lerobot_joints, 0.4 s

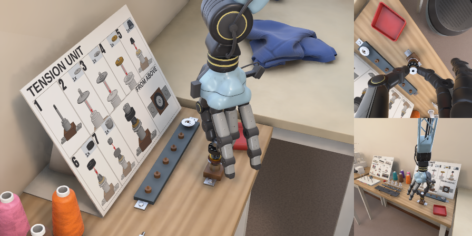R joints 34 36 31 119 147 -33 73, 615 -80 100, 0 0 -100, -62 78 0, 16, tips 0 -20 175, 30 101 174, 0 19 178, -30 100 174. Torso joints 480. Camera 532 808 778, 15 -80 -58, -98 -20 2
{"j1.pos": 33.5, "j2.pos": 35.9, "j3.pos": 31.0, "j4.pos": 119.3, "j5.pos": 146.5, "j6.pos": -33.3, "j7.pos": 72.8, "grip.pos": 10, "thumb_x.pos": 0.0, "thumb_y.pos": -20.0, "thumb_z.pos": 175.3, "index_x.pos": 30.3, "index_y.pos": 100.7, "index_z.pos": 173.6, "middle_x.pos": 0.0, "middle_y.pos": 18.9, "middle_z.pos": 178.0, "ring_x.pos": -30.3, "ring_y.pos": 100.5, "ring_z.pos": 173.7, "t1.pos": 480.1}

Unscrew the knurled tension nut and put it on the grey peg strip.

{"j1.pos": 41.3, "j2.pos": 39.3, "j3.pos": 41.2, "j4.pos": 119.4, "j5.pos": 136.3, "j6.pos": -37.3, "j7.pos": 39.9, "grip.pos": 1, "thumb_x.pos": 0.0, "thumb_y.pos": -11.7, "thumb_z.pos": 172.3, "index_x.pos": 30.3, "index_y.pos": 94.7, "index_z.pos": 175.6, "middle_x.pos": 0.0, "middle_y.pos": 4.7, "middle_z.pos": 172.7, "ring_x.pos": -30.3, "ring_y.pos": 95.5, "ring_z.pos": 175.7, "t1.pos": 480.2}
